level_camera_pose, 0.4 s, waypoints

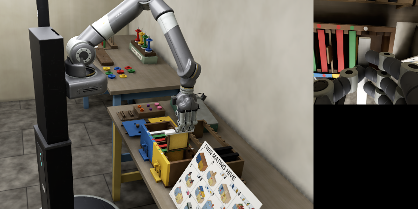R 172 809 1443, 0 100 0, 35 0 -94, 0, tips 0 -13 176, 30 8 178, 0 8 179, -30 7 179. Base. Camera 1083, 3 44 90, 100 -6 0
R543702611500600500535500406000t500500500i500500500m500500500r500500500 B500500500

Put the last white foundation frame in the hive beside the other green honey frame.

R543717611500600500535500406000t500523487i500488495m500487494r500486494
